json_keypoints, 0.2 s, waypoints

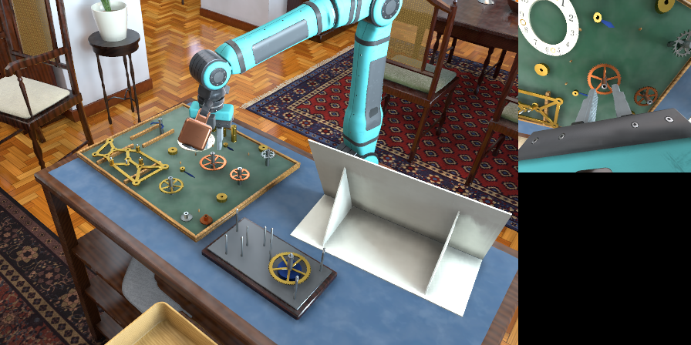R 598 -230 95, 0 0 -100, -46 89 0, 28. Base. Camera 1415 454 820, -66 -43 -61, -56 83 3
{"arm": {"points": [597.4, -230.7, 215.2, 608.8, -251.6, 95.2, 586.9, -209.3, 95.2]}, "base": [0.0, 0.0, 0.000]}

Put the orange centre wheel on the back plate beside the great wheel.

{"arm": {"points": [597.6, -231.6, 206.9, 609.0, -252.5, 86.9, 587.1, -210.2, 86.9]}, "base": [0.0, 0.2, 0.000]}
